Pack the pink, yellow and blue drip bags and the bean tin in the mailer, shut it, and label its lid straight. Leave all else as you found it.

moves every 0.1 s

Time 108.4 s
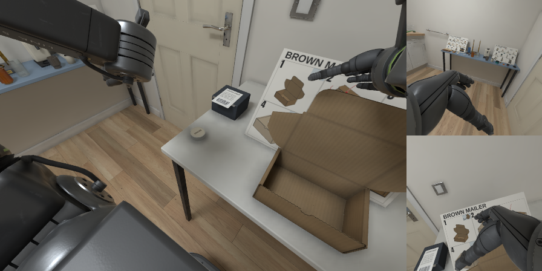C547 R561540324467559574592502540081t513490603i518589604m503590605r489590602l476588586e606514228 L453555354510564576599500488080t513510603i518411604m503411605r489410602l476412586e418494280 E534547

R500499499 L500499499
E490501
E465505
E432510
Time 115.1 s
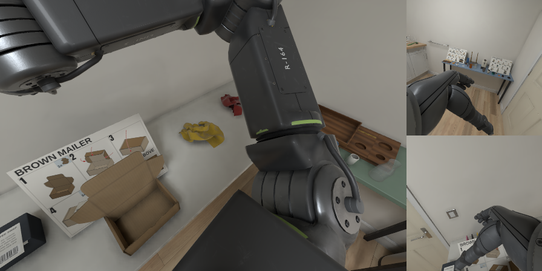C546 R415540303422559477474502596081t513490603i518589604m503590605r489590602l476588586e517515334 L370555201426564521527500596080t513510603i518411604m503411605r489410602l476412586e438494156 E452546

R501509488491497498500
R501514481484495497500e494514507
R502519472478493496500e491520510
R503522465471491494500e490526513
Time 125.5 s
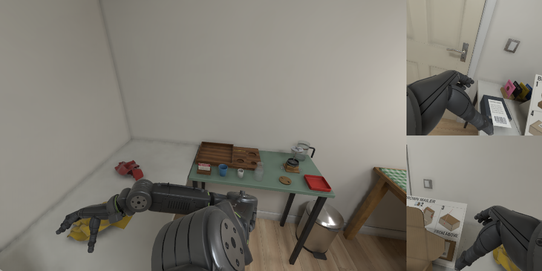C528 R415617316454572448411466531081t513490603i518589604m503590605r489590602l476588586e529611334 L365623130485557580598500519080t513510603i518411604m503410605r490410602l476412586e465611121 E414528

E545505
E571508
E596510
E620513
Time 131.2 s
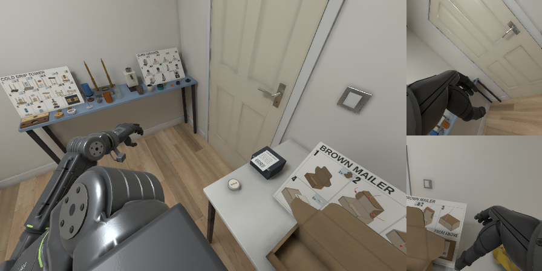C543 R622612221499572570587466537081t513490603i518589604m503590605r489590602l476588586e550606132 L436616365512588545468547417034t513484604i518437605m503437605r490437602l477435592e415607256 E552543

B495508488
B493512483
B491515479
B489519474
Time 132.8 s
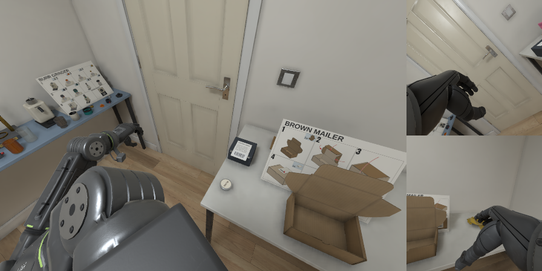C543 R622612221499572570586466537081t513490603i518589604m503590605r490590602l476588586e556606132 L436616365511588545468547417034t513484604i518437605m503437605r490437602l477435592e417607254 E552543

B471555424
B470557422
B469559420
B468561418
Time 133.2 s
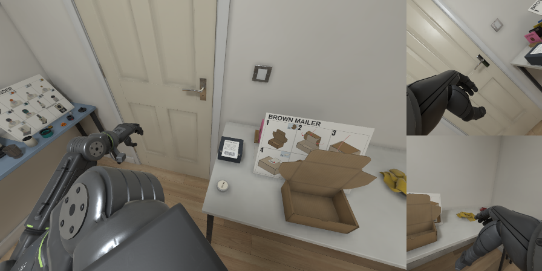C543 R622612221499572570586466537081t513490603i518589604m503590605r489590602l476588586e550606132 L436615366512588545468547417034t513484604i518437605m503437605r490437602l477435592e415608257 E552543

B468562416
B468562415
B467563414
B467564413
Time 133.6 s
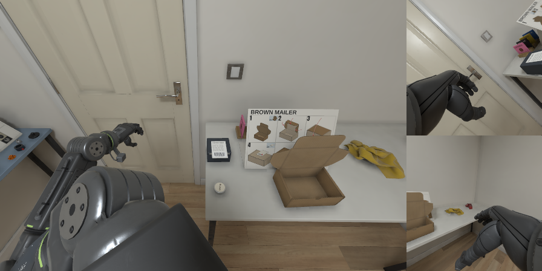C543 R622612221499572570586466537081t513490603i518589604m503590605r489590602l476588586e550606132 L436616366512588545468547417034t513484604i518437605m503437605r490437602l477435592e415608257 E552543

B467564413
B466564413
B466565412
B467565412
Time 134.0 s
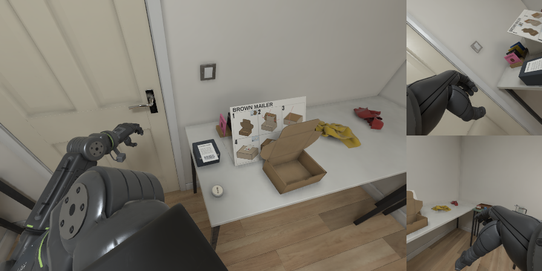C543 R622612221499572570586466537081t513490603i518589604m503590605r489590602l476588586e557606133 L436615366512588545468547417034t513484604i518437605m503437605r490437602l477435592e418608253 E552543

B467564413
B467563414
B468562415
B468561417
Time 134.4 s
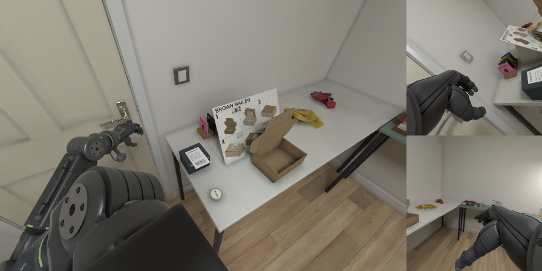C543 R622611221499572570586466537081t513490603i518589604m503590605r489590602l476588586e557606133 L436616366512588545468547417034t513484604i518437605m503437605r490437602l477435592e418608253 E552543

B468560418
B469559420
B470557422
B471555425
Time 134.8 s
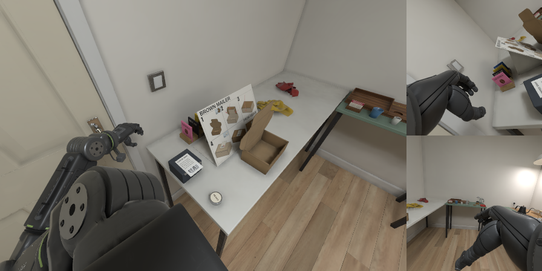C543 R622611221499572570586466537081t513490603i518589604m503590605r489590602l476588586e551606132 L436616366512588545468547417034t513484604i518437605m503437605r490437602l477435592e416608257 E552543

B472553427
B473551430
B473549433
B474546437
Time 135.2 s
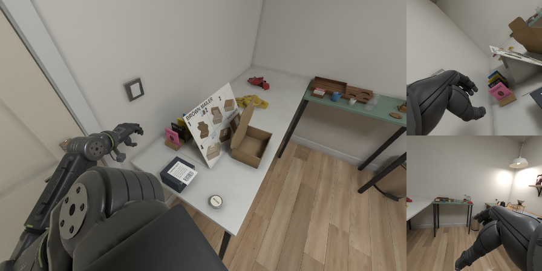C543 R622611221499572570586466537081t513490603i518589604m503590605r489590602l476588586e551606132 L436616365512588545468546417034t513484604i518437605m503437605r490437602l477435592e415607256 E552543

B476543440
B478541444
B479538448
L502500501 B480535452
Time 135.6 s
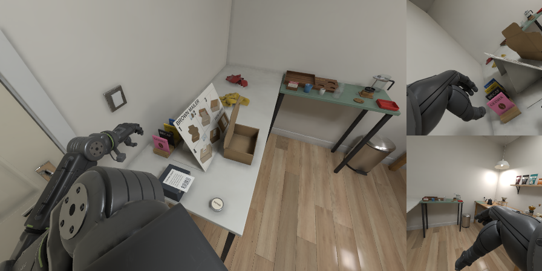C543 R622611221499572569586466537081t513490603i518589604m503590605r490590602l476588586e554606132 L436616365512588545468546417034t513484604i518437605m503437605r490437602l477435592e417607254 E552543

B482532456
B484529460
B486525465
B487522469
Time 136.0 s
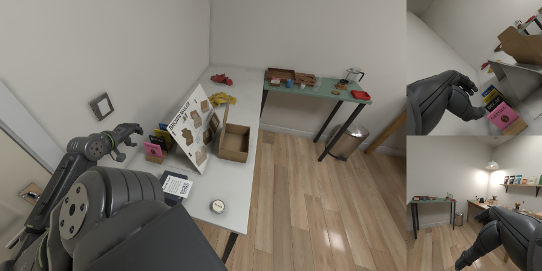C543 R622611221499572569586466537081t513490603i518589604m503590605r490590602l476588586e551606131 L436616365512588545468547417034t513484604i518437605m503437605r490437602l477435592e416607256 E552543

B489518474
B491515479
B493512484
B495508488
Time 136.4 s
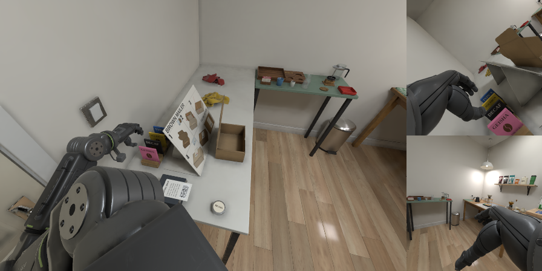C543 R622611221499572569586466537081t513490603i518589604m503590605r490590602l476588586e552606132 L436616365512588545468546417034t513484604i518437605m503437605r490437602l477435592e416607256 E552543

B497504493
hold
hold
hold
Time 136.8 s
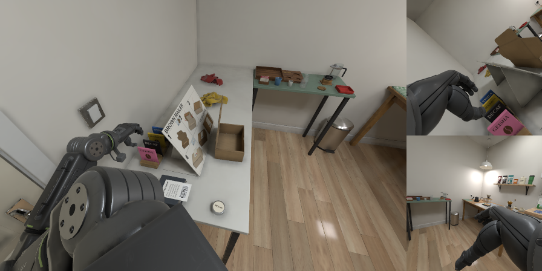C543 R622612221499572570586466537081t513490603i518589604m503590605r489590602l476588586e550606132 L436616365512588545468547417034t513484604i518437605m503437605r490437602l477435592e415607256 E552543

hold
hold
L499512513492500502500
L499524526484500504500
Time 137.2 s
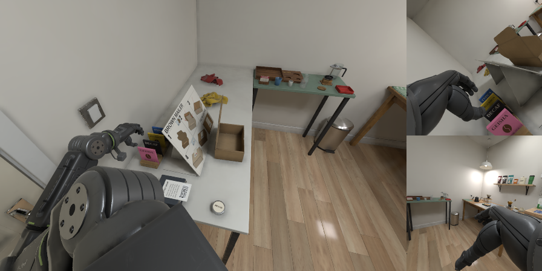C543 R622612221499572570586466537081t513490603i518589604m503590605r490590602l476588586e550606132 L436617366511589543468545416034t513484604i518437605m503437605r490437602l477435592e414607258 E552543

L498532537479501505500
L498535539478501506500
L498536534480500506500
L498537526482500505500
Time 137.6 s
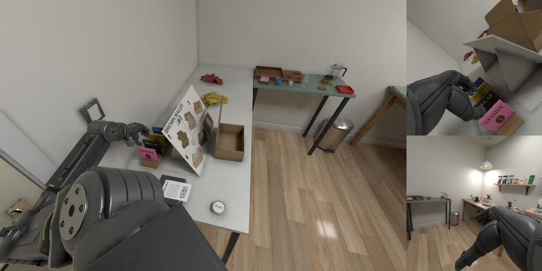C543 R622611221499572569586466537081t513490603i518589604m503590605r490590602l476588586e551605131 L435629378506598519465520409034t513484604i518437605m503437605r490437602l477435592e410604277 E552543

L498538517486500504500
L498537511490500503500
L499526505494500502500
L499513502
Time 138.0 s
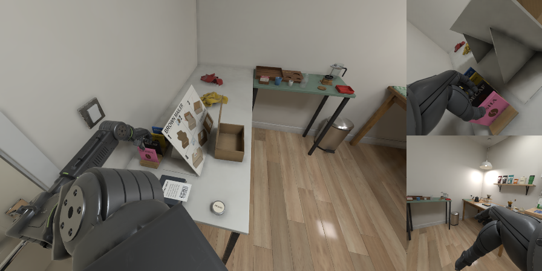C543 R622612221499572569586466537081t513490603i518589604m503590605r489590602l476588586e550605131 L434642382502600505464506407034t513484604i518437605m503437605r490437602l477435592e410603286 E552543

hold
hold
hold
L501506499t500496500i500505500m500505500r500505500l500505500
L501512500
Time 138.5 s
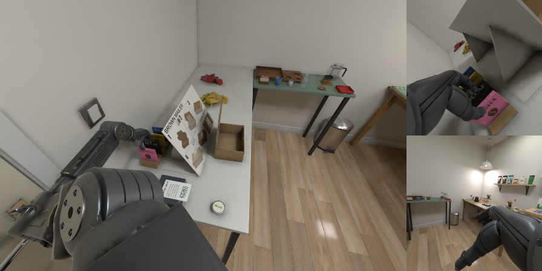C543 R622612221499572569586466537081t513490603i518589604m503590605r489590602l476588586e550605131 L434643382502600504464505407032t513483604i518439605m503438605r490438602l477436592e410603287 E552543

L500517500t500496500i500505500m500505500r500505500l500505500
L500517500t500497500i500505500m500505500r500505500l500505500
L500518499t500497500i500505500m500505500r500505500l500505500
L500516499t500497500i500505500m500505500r500505500l500505500
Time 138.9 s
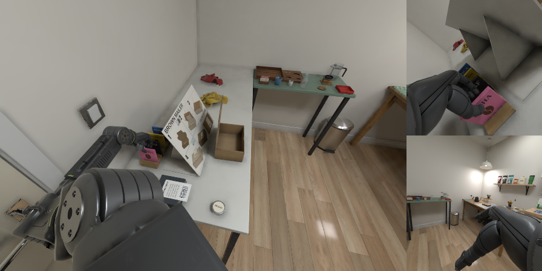C543 R622612221499572569586466537081t513490603i518589604m503590605r489590602l476588586e550606131 L434649382502600504464505407020t513479604i518445605m503445605r490445602l477443592e412605286 E552543

L500512499t500496500i500505500m500505500r500505500l500505500
Li500505500m500505500r500505500l500506500
Lt499496500i500505500m500505500r500505500l500506500
Lt499496500i500505500m500505500r500506500l500506500
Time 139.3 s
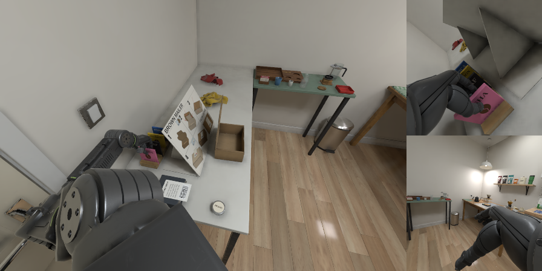C543 R622612221499572569586466537081t513490603i518589604m503590605r489590602l476588586e550606131 L434652382502600505464505407010t513475604i518451605m503451605r490451602l476450592e413606286 E552543

Lt500496500i500505500m500505500r500506500l500506500
Lt500499500i500503500m500505500r500505500
Lt501494498i500504498m500501499r500505500l501504500
L500499500t502482494i499509496m500502498
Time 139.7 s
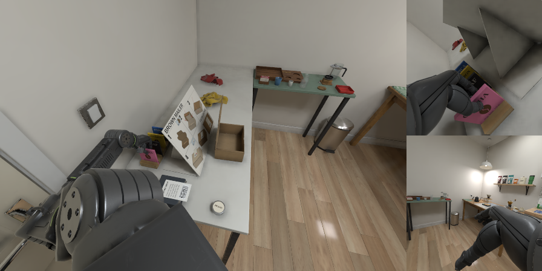C543 R622612221499572569586466537081t513490603i518589604m503590605r489590602l476588586e550606131 L434652382502600505464505407006t513474605i518454606m503456606r489457603l476456592e413606286 E552543

L500493500t503472487i499514493m500505496
L500485500t503472487i499515493r501504498
L500478499501500500500t503472487i498517493m501507497r501507496l500501500
L500471499502500500500
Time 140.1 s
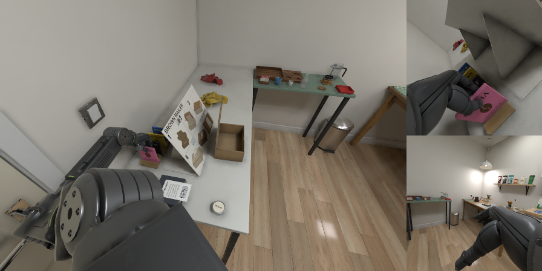C543 R622612221499572569586466537081t513490603i518589604m503590605r489590602l476588586e550606131 L434648382502600505464505407003t514471604i521454606m503456604r489458603l477458592e412605286 E552543

L500461497505500499500t501472487i496517492r501506497
L500451496509500498500t501473487i499519491
L500445493515500496500
L501443493520500495500t499474487i500520490r501502499
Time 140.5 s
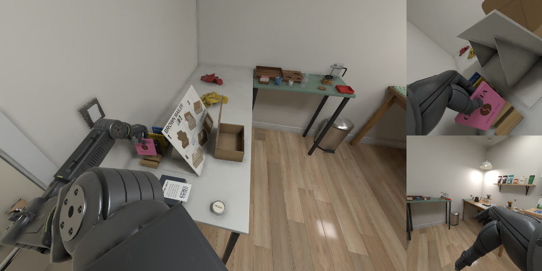C543 R622612221499572569586466537081t513490603i518589604m503590605r489590602l476588586e550606131 L434633381504599515465515408002t515470604i518453606m504456605r489461602l477459592e410603282 E552543

L505443498522500495500
L510444505522500494500
L516446516522500494500
L520448525522500494500i498518491
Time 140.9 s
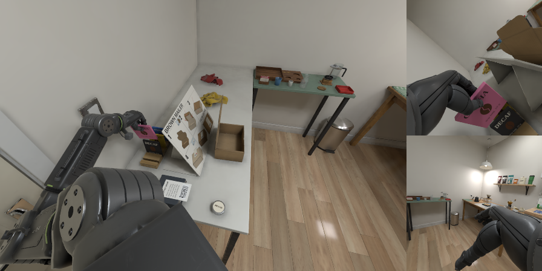C543 R622612221499572569586466537081t513490603i518589604m503590605r489590602l476588586e550606132 L437613384510591540467541415003t515471604i519454606m504456605r490460602l477459592e411605278 E552543

L524449531522500495500
L525451533522500495500
L530455530521500495500
L535460525520500495500t498474487i500520491
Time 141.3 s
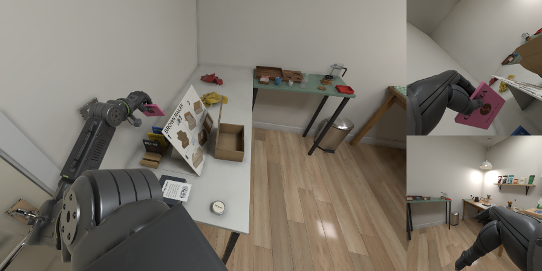C543 R622612221499572569586466537081t513490603i518589604m503590605r490590602l476588586e550606131 L446595395515577561470563428002t515470604i516453606m504456605r490460602l477459592e415609287 E552543

L543468518516499496500
L551476512511498498500
L559485505507497499500
L564491501506497499500
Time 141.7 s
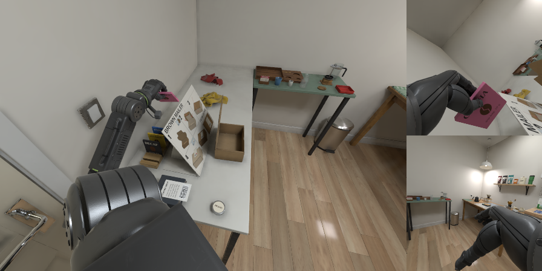C543 R622612221499572569586466537081t513490603i518589604m503590605r490590602l476588586e550606131 L463586401516567573473574438003t514470604i518454606m504456605r490460602l477459592e426615297 E552543

L567494498506497498500
L568495496505497498500
L568495494504497499500
L568496492503497500500t497474487i498519491m500506497
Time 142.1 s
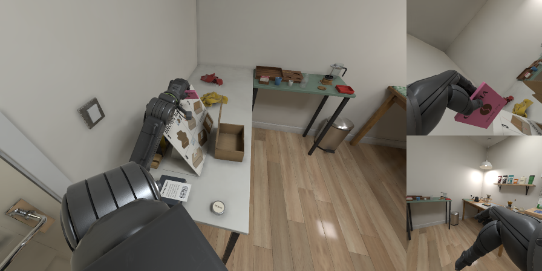C543 R622612221499572569587466537081t513490603i518589604m503590605r489590602l476588586e550606131 L486584400514562577477578442003t514470604i518454606m504456605r490459602l477459592e445623304 E552543

L567497490501496500500
L567498489500496500500
L567498487499496500500
L567498487499497500500
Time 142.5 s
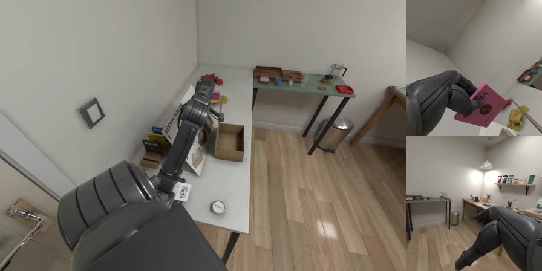C543 R622612221499572569587466537081t513490603i518589604m503590605r489590602l476588586e550606131 L506584397510562578479578441003t513471604i519454606m504456605r490459603l477459592e467627307 E552543

L565499487499497500500
L563501488499497500500e550495498
L556509492499497500500e534495500
L546519498499497500500e516495504
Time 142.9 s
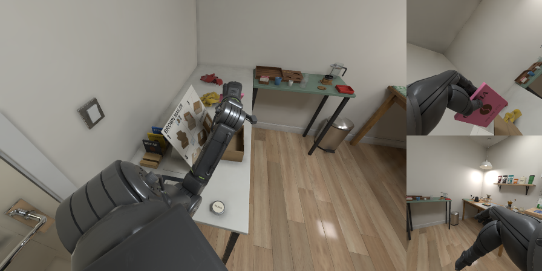C543 R622612221499572569587466537081t513490603i518589604m503590605r490590602l476588586e549606131 L532585393506563577482577439003t513471604i519454606m504456605r490459603l477459592e485626307 E552543

L532534506e500499503
L520543512e494502499
L509535511
hold
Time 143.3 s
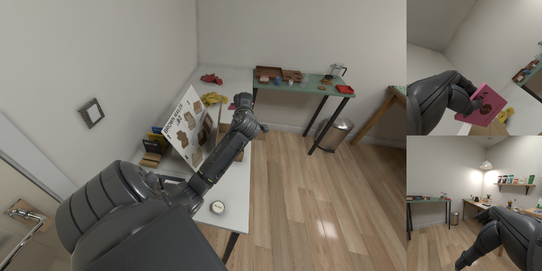C543 R622612221499572569587466537081t513490603i518589604m503590605r490590602l476588586e550605131 L541596395504563577483577438003t513471604i519454606m504456605r490459603l477459592e485626306 E552543

L500505501
hold
hold
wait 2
L498499500
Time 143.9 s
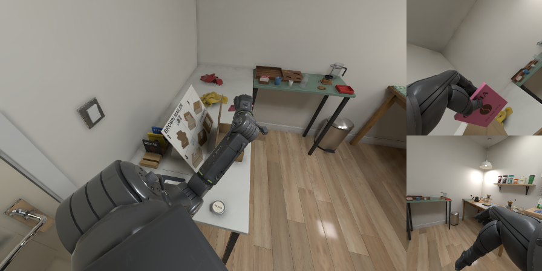C543 R622612221499572569587466537081t513490603i518589604m503590605r490590602l476588586e550605131 L541598396505563577483577438003t513471604i519454606m504456605r490459603l477459592e485626306 E552543

L497498500
hold
hold
hold
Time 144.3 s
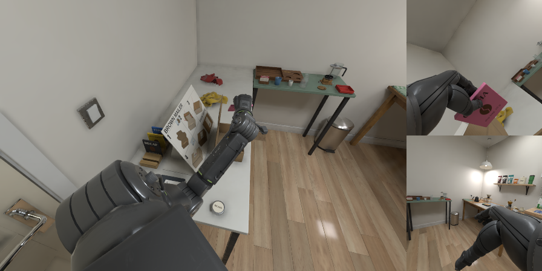C543 R622612221499572569587466537081t513490603i518589604m503590605r490590602l476588586e550605131 L541598396505563577483577438003t513471604i519454606m504456605r490459603l477459592e484626306 E552543

L500520507t497473488m500505498r501506497
L501540515
L502555520499500500500
L502558521498499500500
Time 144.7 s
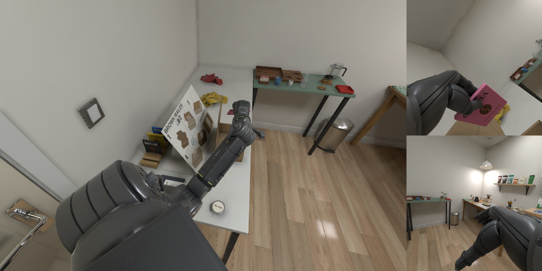C543 R622612221499572569587466537081t513490603i518589604m503590605r489590602l476588586e550605131 L542609401505564577483576438003t513471604i519455606m504456605r489459603l477459592e484627305 E552543

L501558521495498500500e501498504
L499558521491497500500e502495510
L497557522488497500500
L496555521487497500500
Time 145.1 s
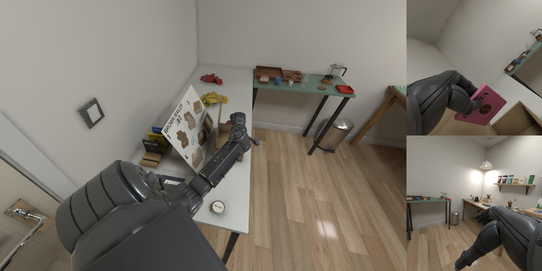C543 R622612221499572569587466537081t513490603i518589604m503590605r489590602l476588586e550605131 L542627407503569573485572432003t513471604i519455606m504456605r489459603l477459592e485626307 E552543

L496548518491497500500
L496541515
L497534512
L497531511499500500500
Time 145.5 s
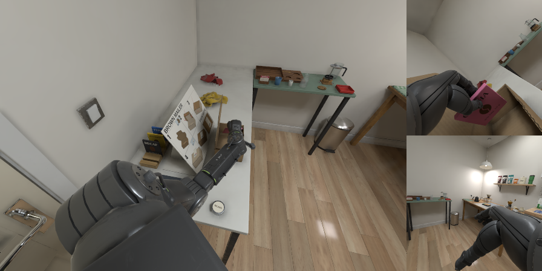C543 R622612221499572569587466537081t513490603i518589604m503590605r489590602l476588586e550605131 L541646414500575566487565425003t513471604i519455606m504456605r489459603l477459592e488624310 E552543

L497526509
L498521507
L498515505
L499511503
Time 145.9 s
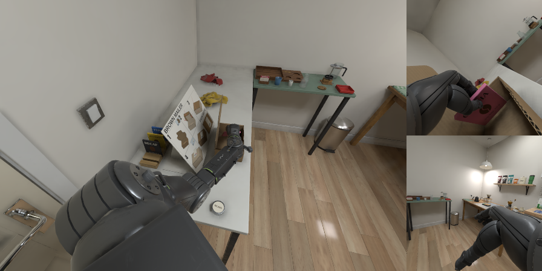C543 R622612221499572569587466537081t513490603i518589604m503590605r490590602l476588586e550605131 L540654417500576565487565425003t513471604i519455606m504456605r489459603l477459592e490621313 E552543

L499506502
hold
hold
hold
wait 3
